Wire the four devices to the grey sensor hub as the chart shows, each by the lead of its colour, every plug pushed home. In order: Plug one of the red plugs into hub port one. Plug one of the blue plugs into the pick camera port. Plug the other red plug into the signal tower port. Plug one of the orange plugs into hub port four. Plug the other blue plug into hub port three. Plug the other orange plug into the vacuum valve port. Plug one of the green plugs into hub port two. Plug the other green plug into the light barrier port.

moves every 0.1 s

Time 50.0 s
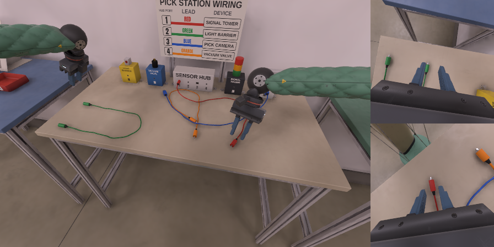C544 R547628360474590465420500561032e667548316 L372604423458590512527500596032e333531307

R495515493e495507508
R496511494e496506507
R498506496e495502507
hold
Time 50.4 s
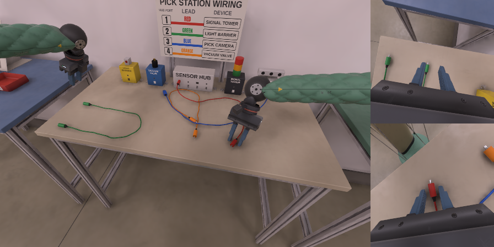C544 R546633358474590465420501561032e667550317 L372604423458590512527500596032e333531306

R499498499501500501500
R499498499501500501468
R500499499
hold
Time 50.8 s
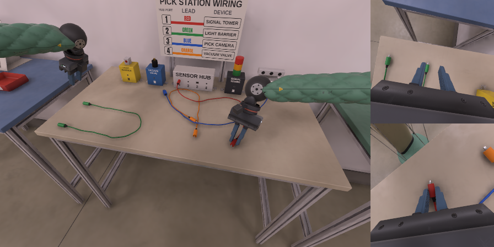C544 R546633358473590466420499561015e667550317 L372603423458590512527500596032e333531306

hold
hold
hold
R501493500500496500500
R501486500500491500500
